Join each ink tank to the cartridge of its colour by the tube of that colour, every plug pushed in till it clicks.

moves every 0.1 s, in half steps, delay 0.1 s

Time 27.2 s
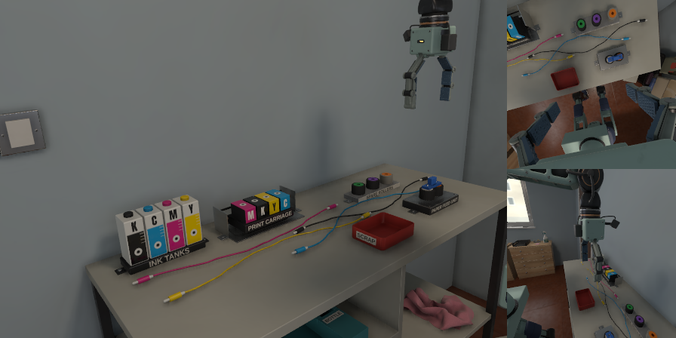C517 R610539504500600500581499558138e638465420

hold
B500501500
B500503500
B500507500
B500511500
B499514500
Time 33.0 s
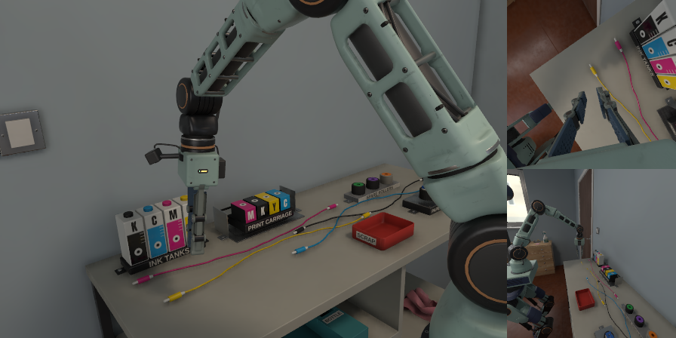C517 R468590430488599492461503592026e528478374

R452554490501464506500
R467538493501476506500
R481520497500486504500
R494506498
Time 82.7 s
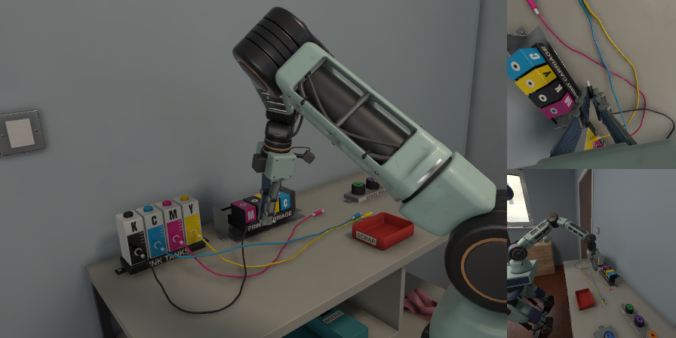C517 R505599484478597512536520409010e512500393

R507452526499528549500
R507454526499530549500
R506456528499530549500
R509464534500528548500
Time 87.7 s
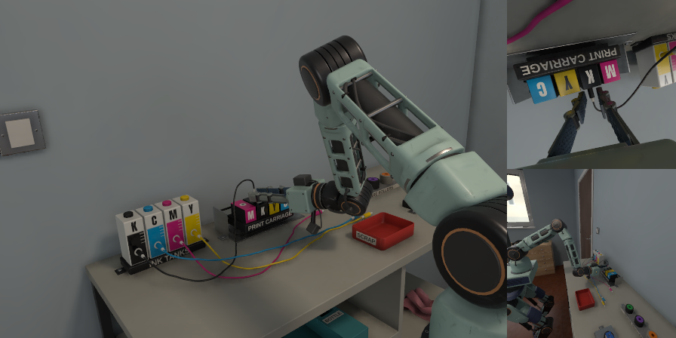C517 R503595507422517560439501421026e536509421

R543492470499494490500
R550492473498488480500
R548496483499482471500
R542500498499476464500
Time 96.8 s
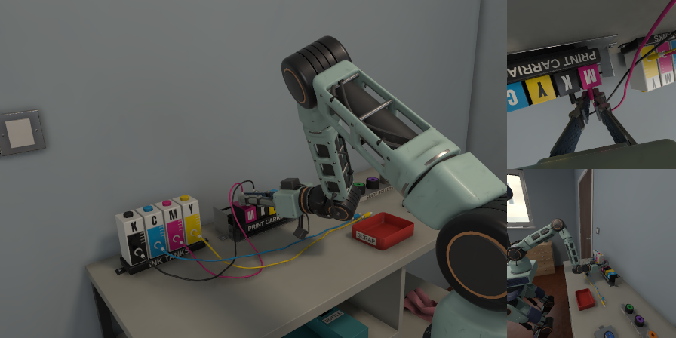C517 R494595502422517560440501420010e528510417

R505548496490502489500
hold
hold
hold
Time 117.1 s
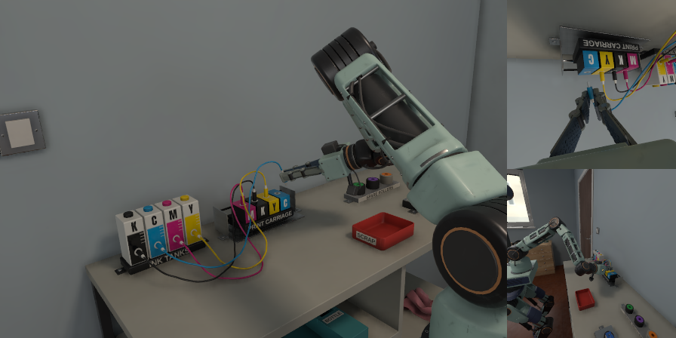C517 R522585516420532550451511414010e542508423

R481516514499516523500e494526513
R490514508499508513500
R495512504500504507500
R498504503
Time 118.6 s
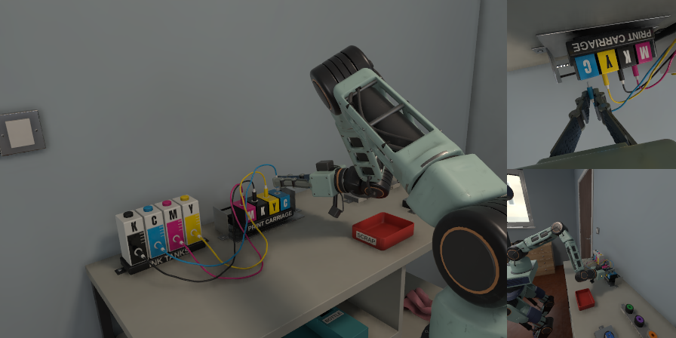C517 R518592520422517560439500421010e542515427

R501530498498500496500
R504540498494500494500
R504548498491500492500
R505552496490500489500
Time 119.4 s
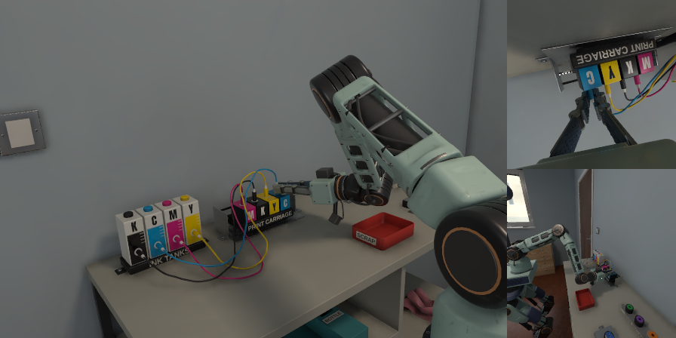C517 R518596520422517560439501421010e541518428

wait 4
R504526498494500494500
R500506500498500499500
R500502500500500500500
R500502500500500500511
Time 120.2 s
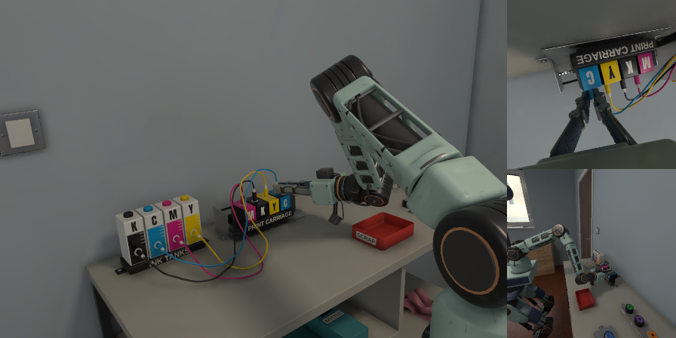C517 R518596520422517560439501421010e542518428

hold
hold
hold
hold
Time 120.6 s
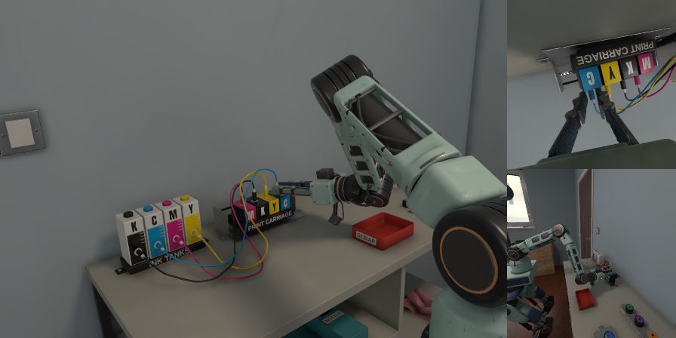C517 R518596520422517560439501421021e542518428

R505498496
R512498489
R528492478
R543486466e509482494
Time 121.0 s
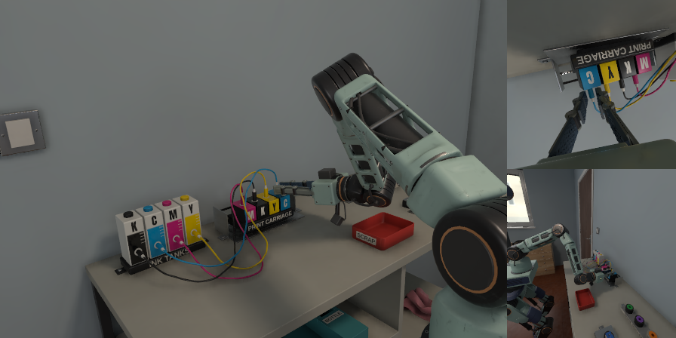C517 R520595518422517560439501421021e542517428

R555472454e512470489
R557460444e518458483
R557444437e521444475
R552436436e519440467
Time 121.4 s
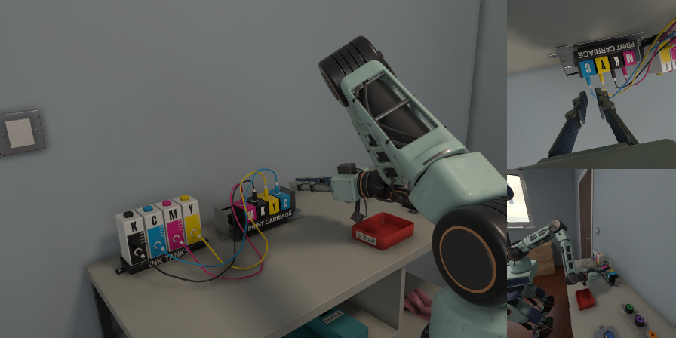C517 R531588507422517560439501421021e545511426

R545434441e518440464
R539440446e518448464
R529454459e513460473
R517472473
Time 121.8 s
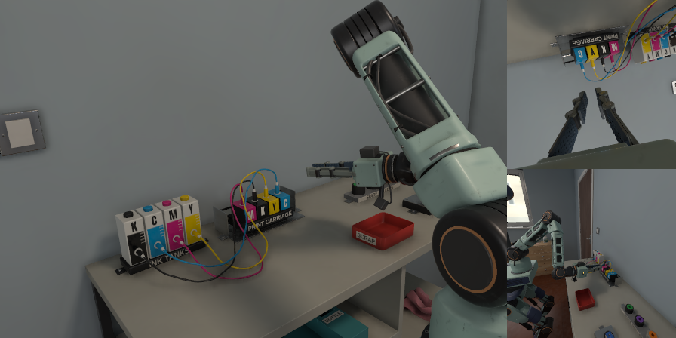C517 R541575495422517561439501421021e549498418

R508486488
hold
hold
hold
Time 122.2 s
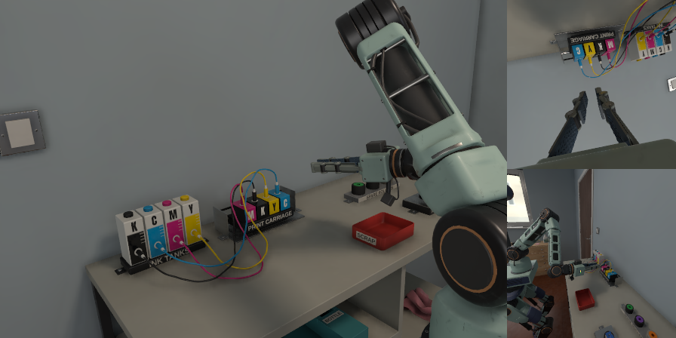C517 R543572493422517560439501421022e550495416

hold
hold
hold
hold
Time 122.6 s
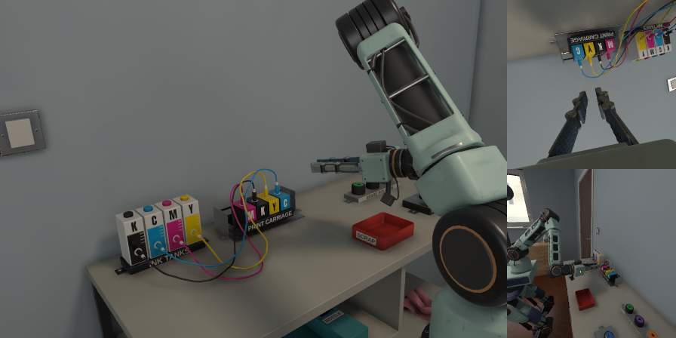C517 R542572493422517560439501421021e550495416

hold
hold
hold
hold
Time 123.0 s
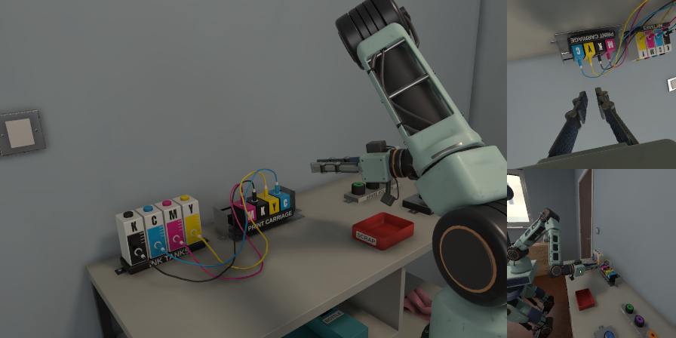C517 R542572493422517560439501421021e550495416

done
